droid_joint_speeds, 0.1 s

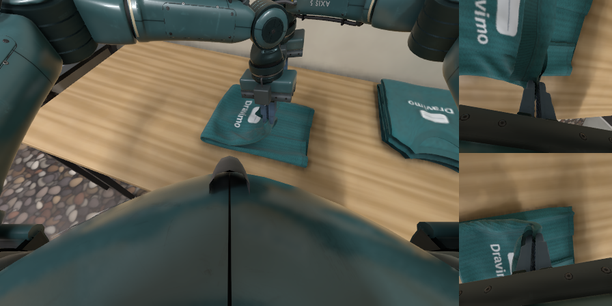R joints 102 13 -115 57 -83 85 55, 610 -167 942, 8 -26 -96, -26 -94 24, 3. L joints 99 3 -100 83 108 -71 52, 421 -102 943, -8 -20 -98, -40 -89 22, 5. Torso joints 363. Base. Head 0 57. Camera 99 0 1277, 54 0 -84, 0 -100 0

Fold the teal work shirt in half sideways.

[-0.07, 0.23, 0.02, 0.12, 0.05, -0.09, -0.14, 1.00, -0.10, -0.22, -0.04, -0.12, -0.12, 0.01, 0.05, 0.96, 0.000, 0.000, 0.000, 0.00, 0.00, 0.00]
